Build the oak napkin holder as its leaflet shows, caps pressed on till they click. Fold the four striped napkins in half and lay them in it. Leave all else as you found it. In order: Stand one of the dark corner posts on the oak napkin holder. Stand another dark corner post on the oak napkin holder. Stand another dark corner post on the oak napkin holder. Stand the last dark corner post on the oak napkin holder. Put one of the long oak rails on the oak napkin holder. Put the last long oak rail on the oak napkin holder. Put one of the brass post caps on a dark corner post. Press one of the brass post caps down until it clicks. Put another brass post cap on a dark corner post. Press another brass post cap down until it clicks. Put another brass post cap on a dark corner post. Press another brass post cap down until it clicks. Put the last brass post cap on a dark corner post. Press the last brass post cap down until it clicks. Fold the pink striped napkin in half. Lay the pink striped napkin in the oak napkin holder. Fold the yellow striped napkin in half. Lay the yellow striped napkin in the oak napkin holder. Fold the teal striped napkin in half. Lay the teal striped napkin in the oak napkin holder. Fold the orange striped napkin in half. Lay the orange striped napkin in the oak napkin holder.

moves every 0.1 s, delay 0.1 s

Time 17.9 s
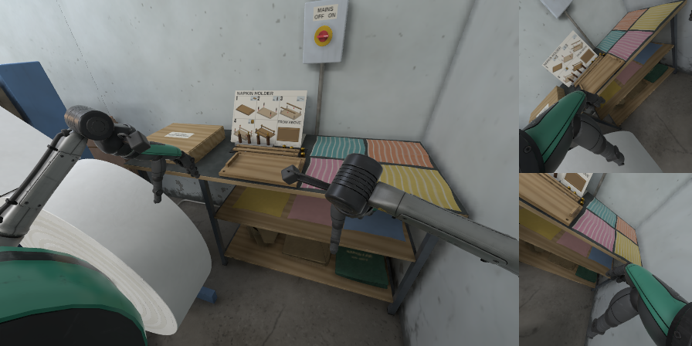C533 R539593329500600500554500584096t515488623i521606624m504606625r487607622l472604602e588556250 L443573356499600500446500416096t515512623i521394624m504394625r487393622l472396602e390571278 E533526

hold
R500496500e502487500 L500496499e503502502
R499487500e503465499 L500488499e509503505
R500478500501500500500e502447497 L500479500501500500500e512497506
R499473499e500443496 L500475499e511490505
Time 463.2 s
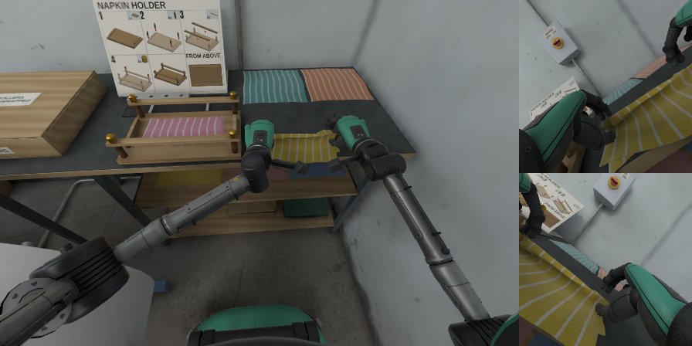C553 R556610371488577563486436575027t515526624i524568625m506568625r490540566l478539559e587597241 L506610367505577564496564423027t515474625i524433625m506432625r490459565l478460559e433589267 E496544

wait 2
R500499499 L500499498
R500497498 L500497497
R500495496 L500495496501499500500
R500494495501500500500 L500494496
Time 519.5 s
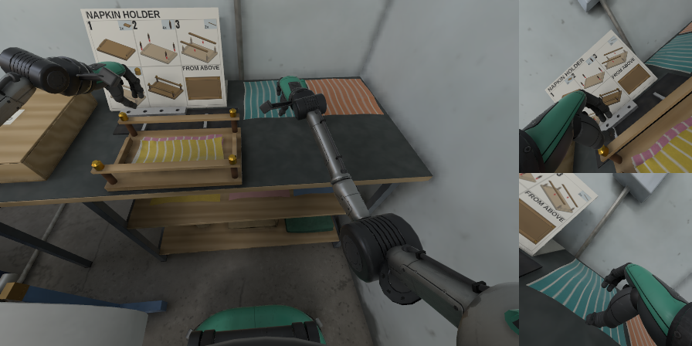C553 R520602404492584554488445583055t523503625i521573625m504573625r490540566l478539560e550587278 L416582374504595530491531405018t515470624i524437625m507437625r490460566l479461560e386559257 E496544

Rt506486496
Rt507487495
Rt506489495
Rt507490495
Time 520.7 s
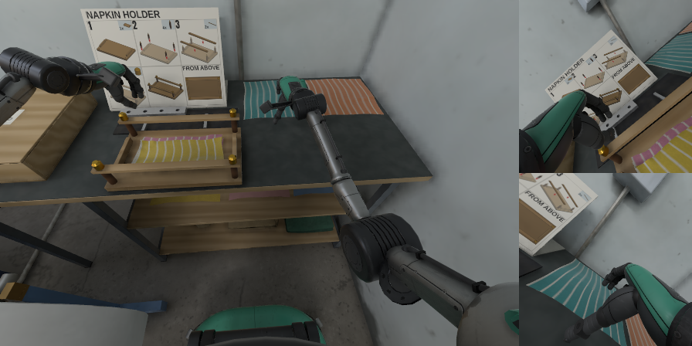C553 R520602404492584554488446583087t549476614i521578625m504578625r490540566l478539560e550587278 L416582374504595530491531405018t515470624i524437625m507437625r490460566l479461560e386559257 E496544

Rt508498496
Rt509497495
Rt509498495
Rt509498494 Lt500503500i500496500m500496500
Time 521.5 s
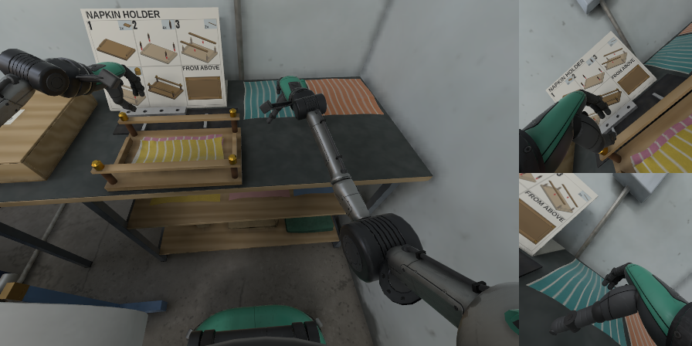C553 R520602404492584554488446583086t569477606i521578625m504578625r490540566l478539560e550587278 L417582373504595531491532406033t515477624i524429625m507429625r490460566l479461560e386559256 E496544

Rt508500495 L507495483504501499500
Rt508501494 L508494481505501499500
Rt507500494 L510494479505501499500
Rt506498494 L511494479505501500500
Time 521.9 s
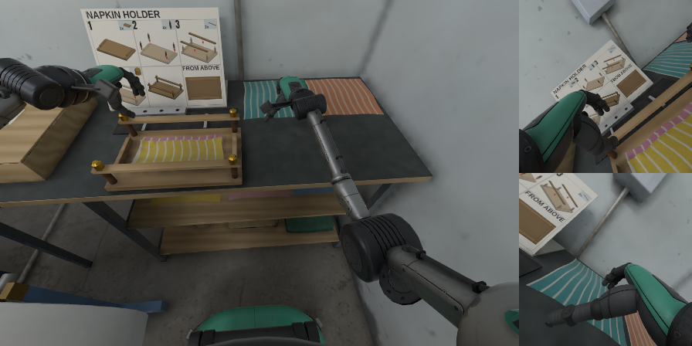C553 R520602404492584554488445583082t580481601i521578625m504578625r490540566l478539560e550587278 L420579366504593538491538408050t515485624i524421625m507420625r490460566l479461560e382559250 E496544

Rt502499498 L513495480505501499500
Rt503501498 L515496480505501499500
Rt506502495 L516497481504501499500
L517498481504501499500
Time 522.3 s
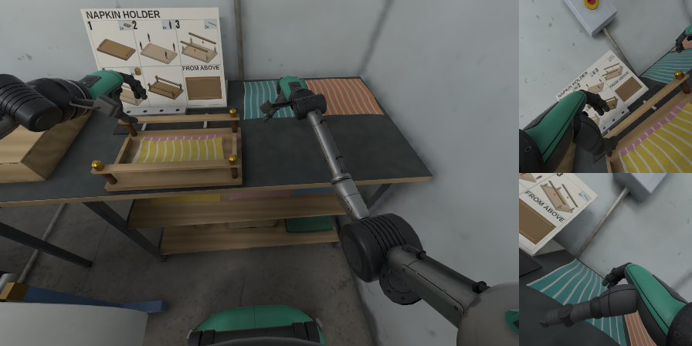C553 R520602404491584554488445583083t584480597i521578625m504578625r490540566l478539560e550587278 L426577358506589544490545411050t515485624i524421625m507420625r490460566l479461560e379557242 E496544

Rt505502496 L519499482504501499500
Rt504502498 L520500483504501499500
Rt504503498 L520500484504501499500
Rt504502496 L520501484504501499500
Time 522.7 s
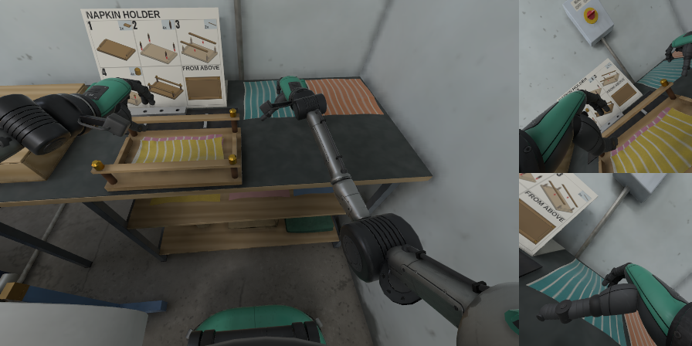C553 R520602404492584554488445583079t591484592i521578625m504578625r490540566l478539560e550587278 L433577351507586550490550414050t515485624i524421625m507420625r490460566l479461560e377557238 E496544

Rt505499493 L520501484504501500500
L520501484504502500500e501504495
Rt502500498 L520501484505502499500e501504494
Rt503502498 L521501484505501499500e502507495
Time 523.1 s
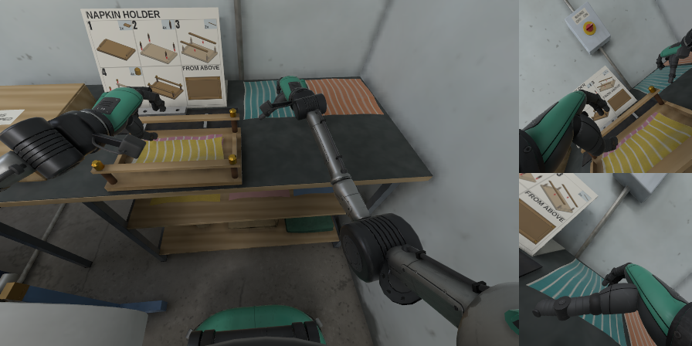C553 R520602404492584554488446583079t596484585i521578625m504578625r490540566l478539560e550587278 L442577345509583555488556418050t515485624i524421625m507420625r490460566l479461560e378559235 E496544

Rt504503497 L521500484504501499500e504510496
Rt505502495 L521500484504501499500e505512496
Rt505502494 L520501484504501499500
R500500500t505501493 L520501484504501499500
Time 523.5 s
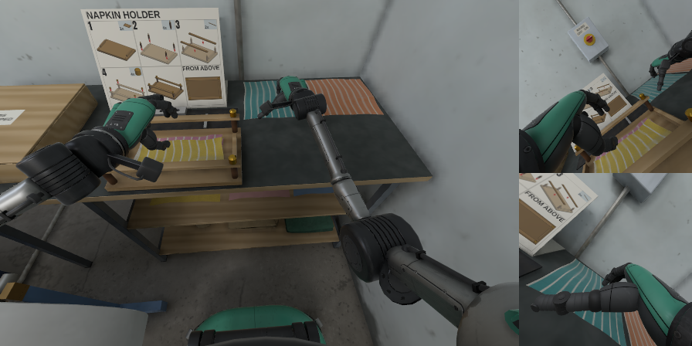C553 R520602404492584554488445583076t601487582i521578625m504578625r490540566l478539560e550587278 L450577338511579560488561422050t515485624i524421625m507420625r490460566l479461560e379563233 E496544

Rt505501493 L520501485504501500500
Rt504501494 L521501485505502500500
Rt504502494 L520501485505502499500
Rt505502492 L516500488504501499500
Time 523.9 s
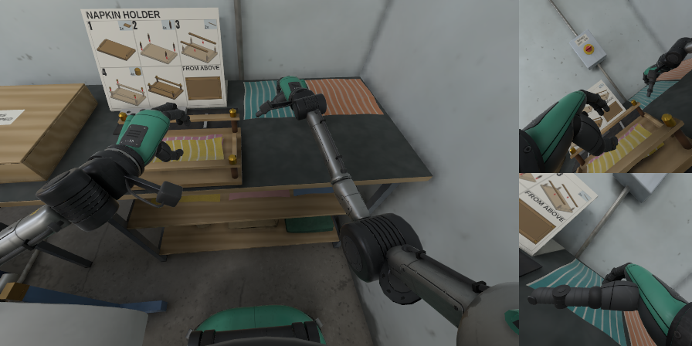C553 R520602404492584554488446583073t607490575i521578625m504578625r490540566l478539560e550587278 L459577332513575565487566426050t515485624i524421625m507420625r490460566l479461560e382569231 E496544

Rt504502493 L510502492
Rt504502494
Rt504502492
hold
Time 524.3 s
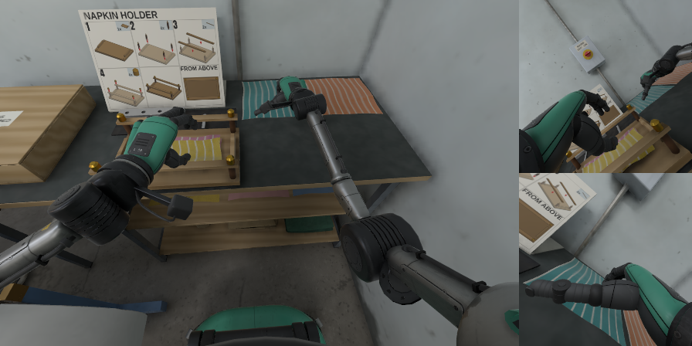C553 R519602404491584554488446583070t612493568i521578625m504578625r490540566l478539560e549587277 L462578329513573567486568428050t515486624i524421625m507420625r490460566l479461560e383573229 E496544

Rt503500491 L495500499
Rt503502492 L493499500
L490498502499500500500
Rt502502497 L487498505497499500500
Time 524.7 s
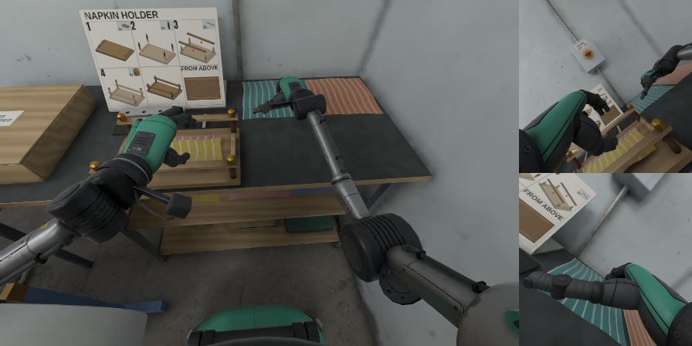C553 R519602404491584554488446583066t616497557i521578625m504578625r490540566l478539560e549587277 L461577330513574567486568428050t515486624i524421625m507420625r490460566l479461560e382572230 E496544

Rt501502499 L484497509496499500500
Rt500501500 L483497514496499500500
Rt500498499 L482497517495499501500
L482494516495499501500
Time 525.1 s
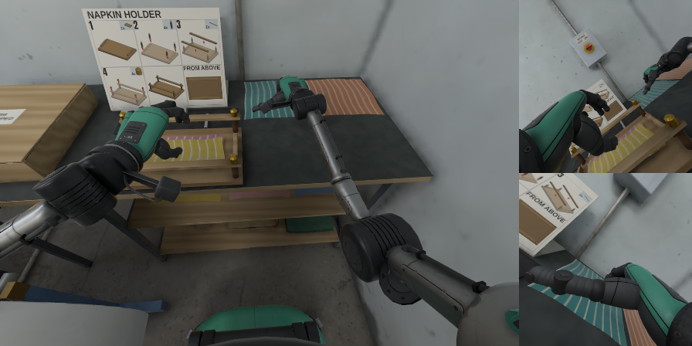C553 R520602404492584554487446583063t618499556i521578625m504578625r490540566l478539560e551587277 L457577334512577563487564424050t515486624i524421625m507420625r490460566l479461560e382569232 E496544

L482493515495499501500
L481495515495499501500
L482496515495499501500
L484496513496499501500
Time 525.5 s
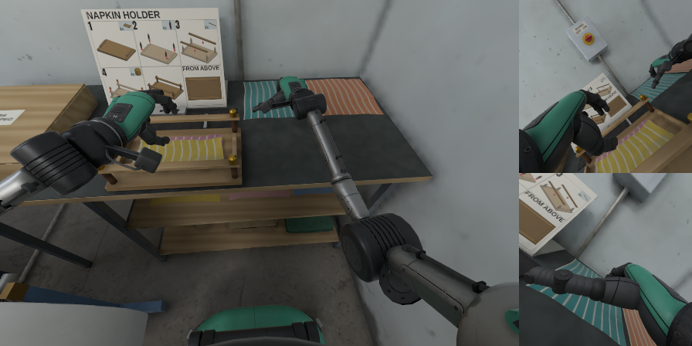C553 R520601404492584554488445583064t618499556i521578625m504578625r490540566l478539560e550587278 L448575341510582557487558419050t515486624i524421625m507420625r490460566l479461560e379563235 E496544

L487496511497499501500
L490497508497499501500
L493498506
hold
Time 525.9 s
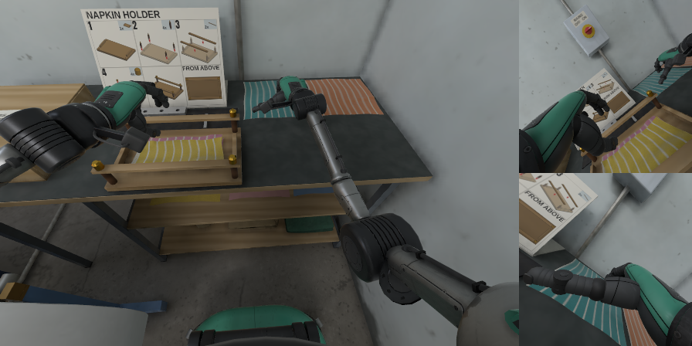C553 R520602404492584554488445583065t618498556i521578625m504578625r490540566l478539560e550587278 L443573345508585553488553416050t515486624i524421625m507420625r490460566l479461560e378560237 E496544

hold
hold
R500503500
R500507500e505500501
R500512500499500500500e509499502
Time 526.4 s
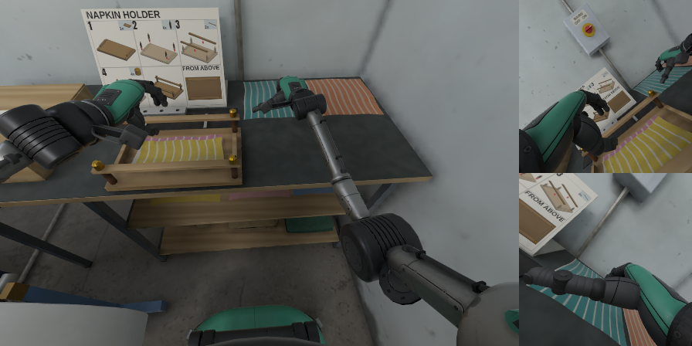C553 R520602404492584554488445583065t618498555i521578625m504578625r490540566l478539560e550587278 L443573345508585553488553416050t515486624i524421625m507420625r490460566l479461560e378560238 E496544

R501515500e511499503
R501517500498500499500e511498503
R501517500e511498503
R501516500499500500500e509497503
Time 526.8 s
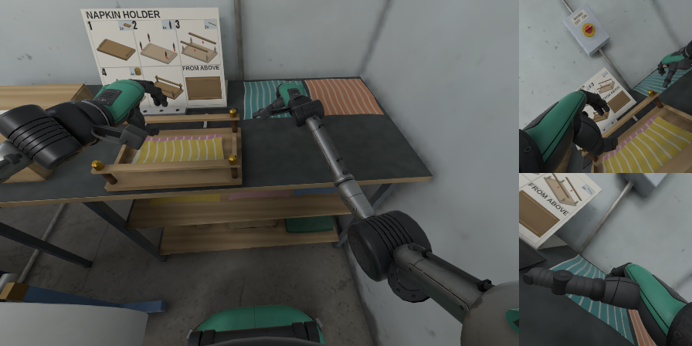C553 R520608404492585552487447584065t618498555i521578625m504578625r490540566l478539560e554587278 L443573345508585553488553416050t515486624i524421625m507420625r490460566l479461560e378560238 E496544

R501516500499500500500
R501513500
R500509499
R500505499
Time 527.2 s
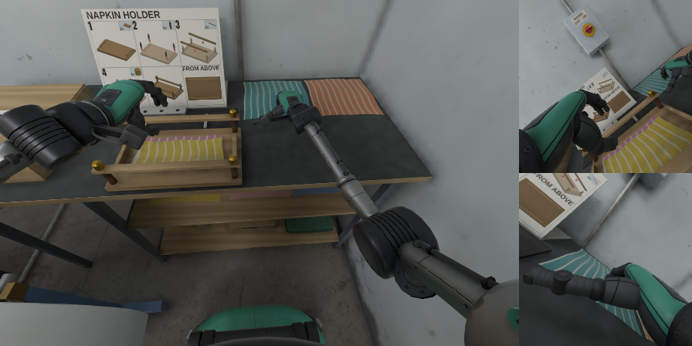C553 R520615404493586551487448585065t618498555i521578625m504578625r490540566l478539560e556586279 L443573345508585553488553416050t515486624i524421625m507420625r490460566l479461560e378560238 E496544

R500504500
R500504500
R500504500
R500504499
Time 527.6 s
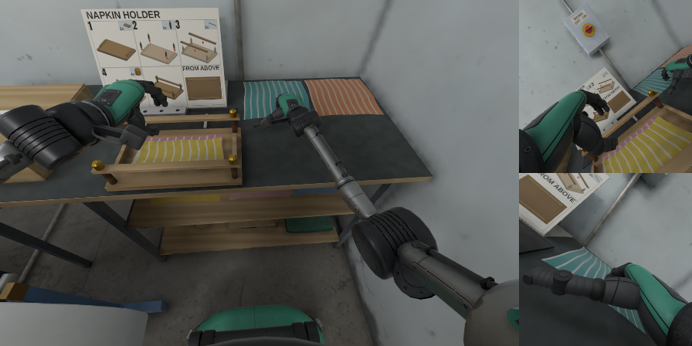C553 R520617404493586551487448585065t618498555i521578625m504578625r490540566l478539560e556586279 L443573345508585553488553416050t515486624i524421625m507420625r490460566l479461560e379560238 E496544

R500504500
R500504500
hold
hold
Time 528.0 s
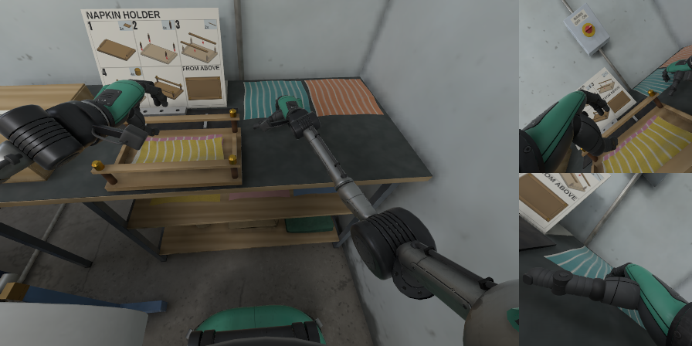C553 R520618404493586551487448585065t618498555i521578625m504578625r490540566l478539560e555586279 L443573345508585553488553416050t515486624i524421625m507420625r490460566l479461560e379560238 E496544

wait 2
R500501500
R500501499
R501502497
R501502495
R502502492
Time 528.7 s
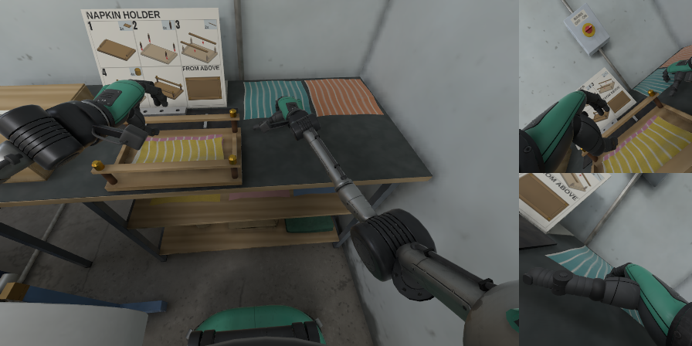C553 R520619404493585551487448584066t618498555i521578625m504579625r490540566l478539560e555587279 L443573345508585553488553416050t515486624i524421625m507420625r490460566l479461560e379560238 E496544

R502501490
R502501489
R502501489e510506493
R501501489e513505494
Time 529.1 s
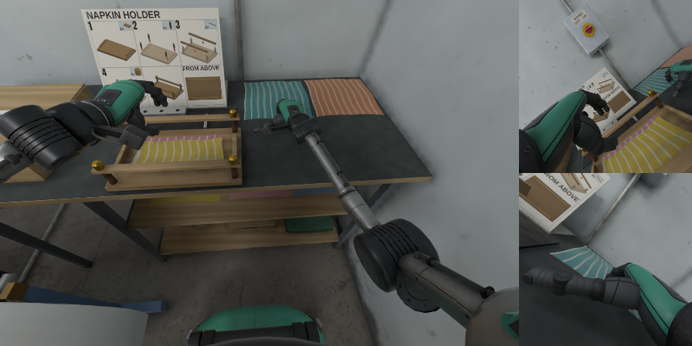C553 R521619399493585552487448584067t618498555i521580625m504580625r490540566l478539560e557590275 L443574345508585553488553416050t515486624i524421625m507420625r490460566l479461560e379560238 E496544

R501501490e512504494
R501501490e510504493
R502501489e510504493
R502501489
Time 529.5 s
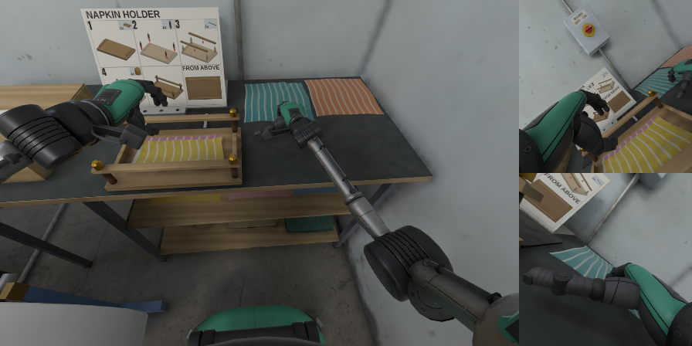C553 R521619395493585552487448584067t618498555i521580625m504581625r490540566l478539560e561591272 L443573345508585553488553416050t515486624i524421625m507420625r490460566l479461560e379560238 E496544

R502501489
R501501489
R501501489
R502500490
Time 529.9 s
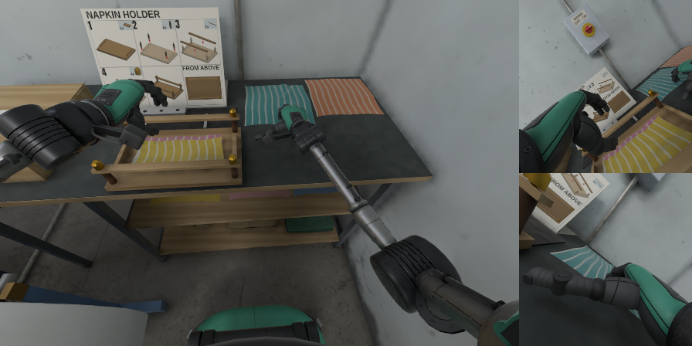C553 R522619391492585552487448584068t618498555i521580626m504581626r490540566l478539560e564593269 L443573345508585553488553416050t515486624i524421625m507420625r490460566l479461560e378560238 E496544

R502500490
R502501492
R501501494
hold
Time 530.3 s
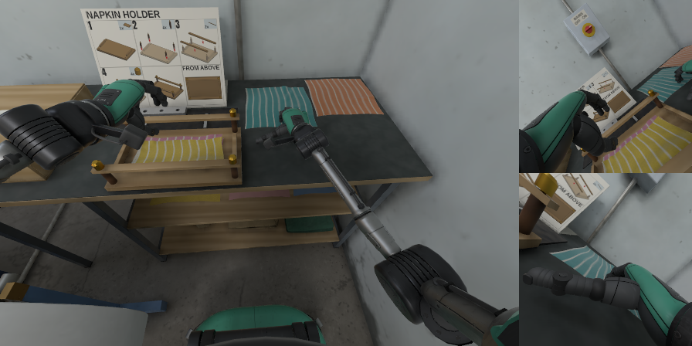C553 R522619387492585552487448584067t618498555i521580625m504581625r490540566l478539560e566595265 L443573345508585553488553416050t515486624i524421625m507420625r490460566l479461560e378560238 E496544

R500501498
hold
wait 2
R501501495
R502500489
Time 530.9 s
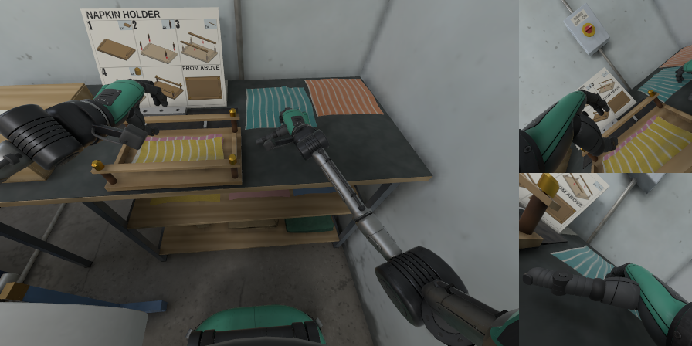C553 R522619387492585551487448584068t617498555i521580625m504581626r490540566l478539560e566596265 L443573345508585553488553416050t515486624i524421625m507420625r490460566l479461560e379560238 E496544

R503501483
R503501479
R503501476
R504501475
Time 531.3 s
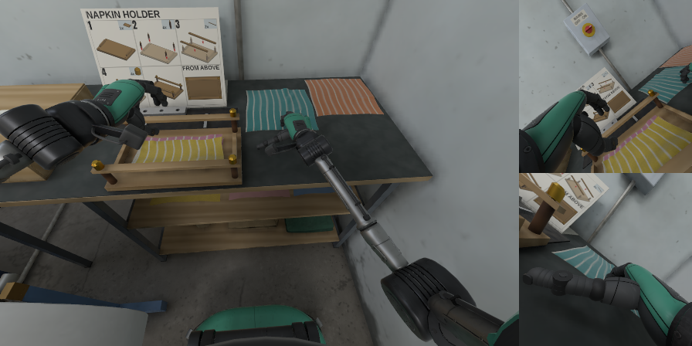C553 R523619380492585552487448584067t617498555i521580625m504581625r490540566l478539560e568598259 L443573345508585553488553416050t515486624i524421625m507420625r490460566l479461560e379560238 E496544

R504501476
R504501476
R504501476
R503501476
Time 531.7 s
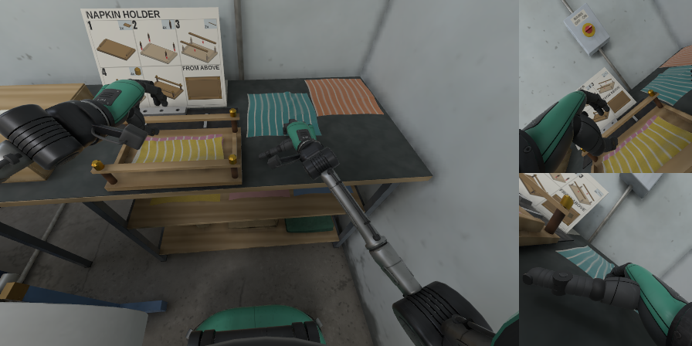C553 R525619372492585552487448584068t617498555i521580625m504581626r490540566l478539560e571600251 L443573345508585553488553416050t515486624i524421625m507420625r490460566l479461560e378560238 E496544

R503501480
R502501486
R502501493
R501501497
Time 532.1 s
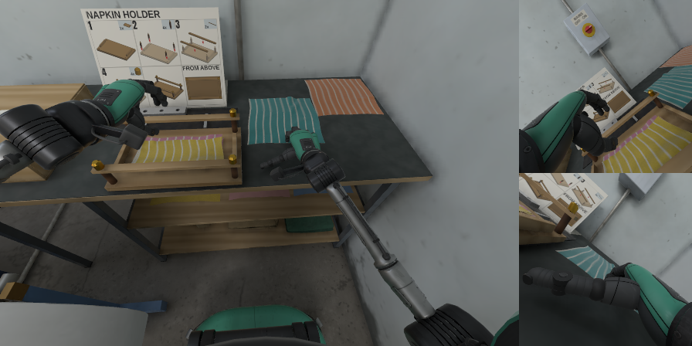C553 R526619363492585552487448584068t617498555i521580625m504581626r490540566l478539560e574602243 L443573345508585553488553416050t515486624i524421625m507420625r490460566l479461560e378560238 E496544

hold
hold
R500499500
R500497501
R500494504
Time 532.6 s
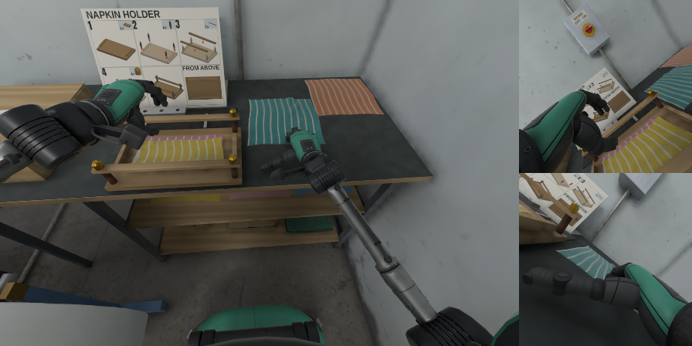C553 R526619362492585551487448585067t617498555i521580625m504581626r490540566l478539560e574602243 L443573345508585553488553416050t515486624i524421625m507420625r490460566l479461560e379560238 E496544

R499493508
R498495517
R497497525
R496498529
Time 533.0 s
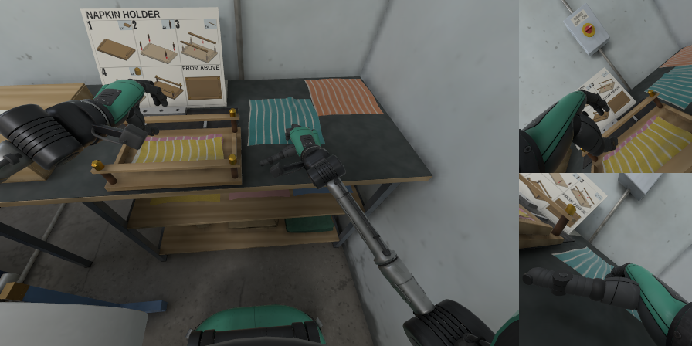C553 R526617364492586551487448585065t617498555i521578625m504578625r490540566l478539560e573601246 L443573345508585553488553416050t515486624i524421625m507420625r490460566l479461560e378560238 E496544

R496499528e495492526
R497501523e496493521
R499503517
R499505509
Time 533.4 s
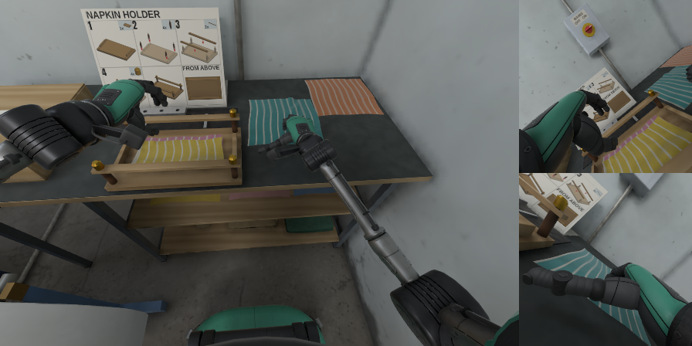C553 R524617376493586551487449585065t617498555i521578625m504578625r490540566l478539560e571598257 L443573345508585553488553416050t515486624i524421625m507420625r490460566l479461560e379560237 E496544

R499504502
R501504493
R502501487
R502501484
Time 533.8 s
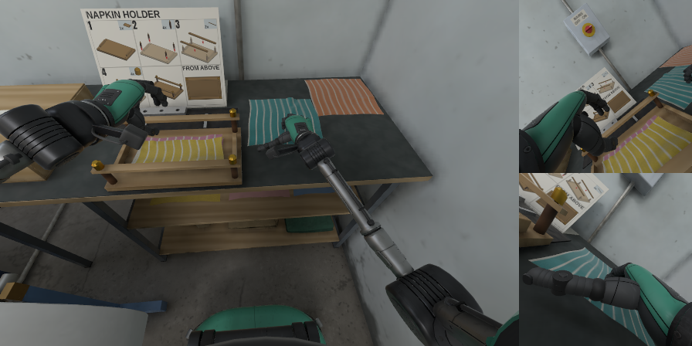C553 R524619379493586551487448585066t617498555i521578625m504578625r490540566l478539560e570598257 L443573345508585553488553416050t515486624i524421625m507420625r490460566l479461560e379560238 E496544

R502501484
R502501484
R502501484
R501500484
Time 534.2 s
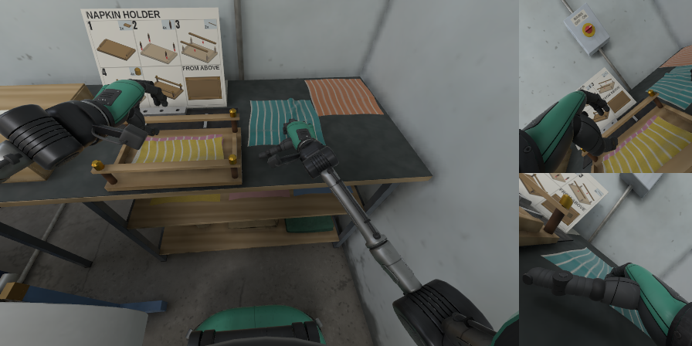C553 R525619372492585551487448585067t617498555i521579625m504580625r490540566l478539560e572600252 L443573345508585553488553416050t515486624i524421625m507420625r490460566l479461560e379560238 E496544

R501500484
R501500484
R502501484
R502501484
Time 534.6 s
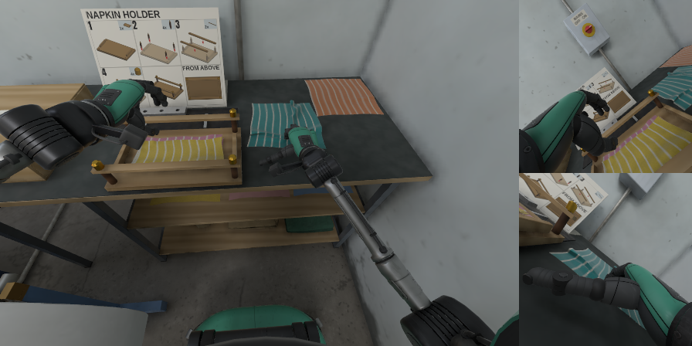C553 R525619365492585551487448585067t617498555i521580625m504579625r490540566l478539560e573601246 L443573345508585553488553416050t515486624i524421625m507420625r490460566l479461560e378560238 E496544

R502501484
R502501484
R502500484
R501500484
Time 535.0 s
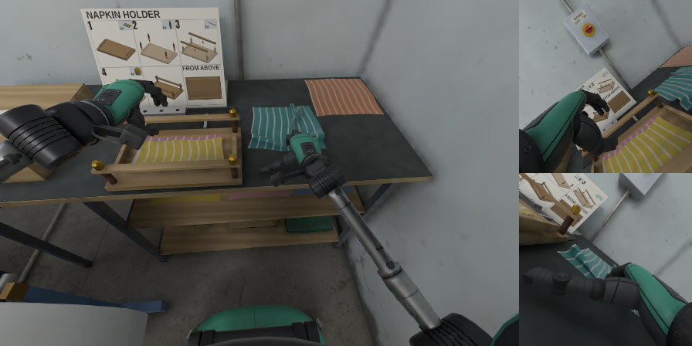C553 R526619358492585551487448585067t617498555i521580625m504581625r490540566l478539560e575602240 L443573345508585553488553416050t515486624i524421625m507420625r490460566l479461560e379560238 E496544

R501501484
R502501485
R502501485
R501500487
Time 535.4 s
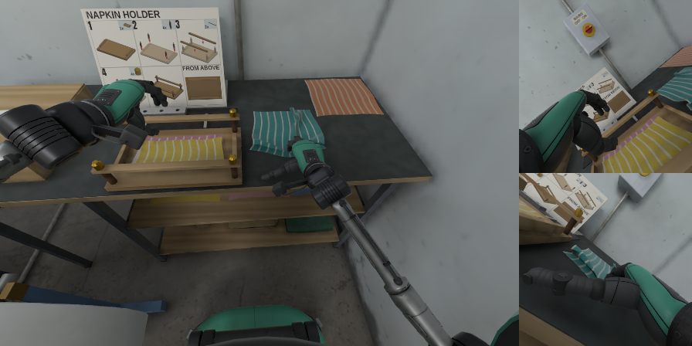C553 R527619352492585551488448585067t617498555i521580625m504581625r490540566l478539560e576602234 L443573345508585553488553416050t515486624i524421625m507420625r490460566l479461560e379560238 E496544

R501500490
hold
R500501498
hold
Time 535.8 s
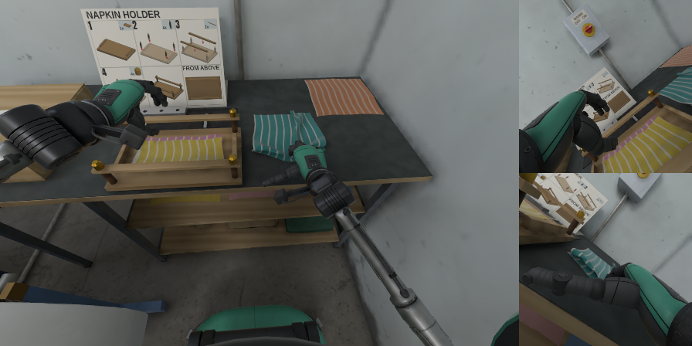C553 R527619348492585551487448585067t617498555i521579625m504580625r490540566l478539560e577602230 L443573345508585553488553416050t515486624i524421625m507420625r490460566l479461560e379560238 E496544

hold
R500498500
R500496501
R500493502
R500490502
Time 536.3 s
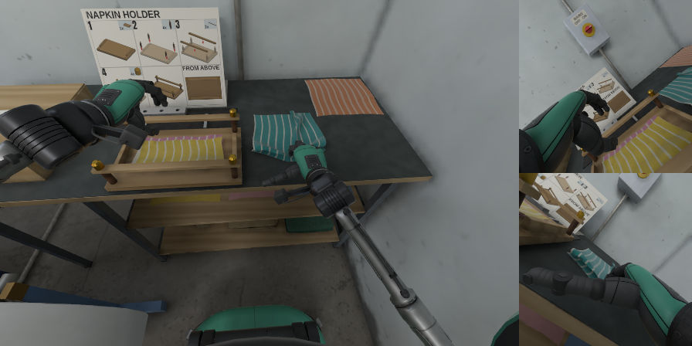C553 R527619348492586551488448585066t617498555i521579625m504579625r490540566l478539560e577602230 L443573345508585553488553416050t515486624i524421625m507420625r490460566l479461560e378560238 E496544

R499487504498499500500
R498486508496500499500
R498484514493500499500e503496530
R497483518490500499500
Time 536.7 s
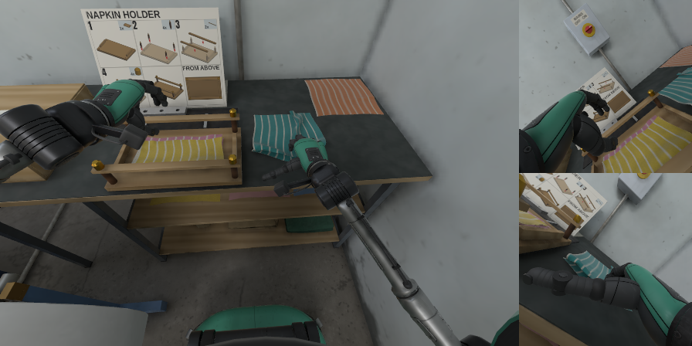C553 R527614350493587549487451586065t617498555i521578625m504578625r490540566l478539560e578602235 L443573345508585553488553416050t515486624i524421625m507420625r490460566l479461560e378560238 E496544

R497481520489500498500
R496483521490500498500
R496490526494500499500
R496498531
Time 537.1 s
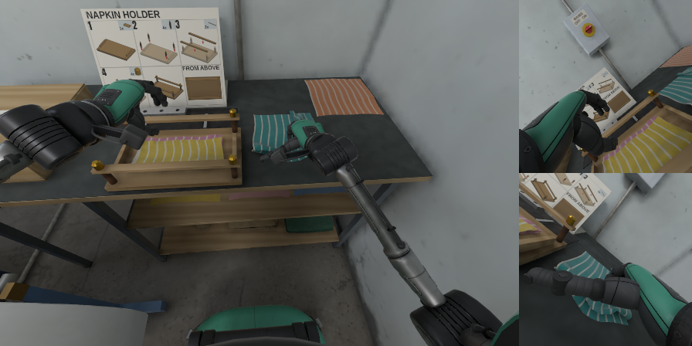C553 R525607357495593536486464592065t617498555i521578625m504578625r490540566l478539560e576599250 L443573345508585553488553416050t515486624i524421625m507420625r490460566l479461560e378560238 E496544

R495503533
R495504534
R495503534
R496503534
